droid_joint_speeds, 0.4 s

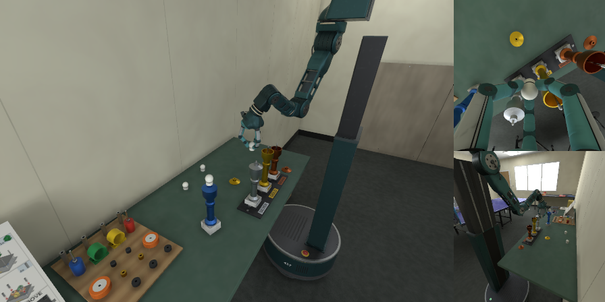R joints -77 28 93 -29 -95 -139, 234 444 257, -3 -4 -100, -89 -45 4, 23, tips 0 -20 151, 17 10 151, -17 10 151. Torso joints 839. Base. Camera -158 1252 697, 48 -74 -47, -83 -55 1

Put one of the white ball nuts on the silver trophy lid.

[-0.20, 0.22, -0.14, 0.24, 0.17, -0.39, 0.94, 0.000, 0.000, 0.000, 0.000, 0.000, 0.000, 0.000, 0.000, 0.000, 0.000, 0.000, 0.000, 0.000]
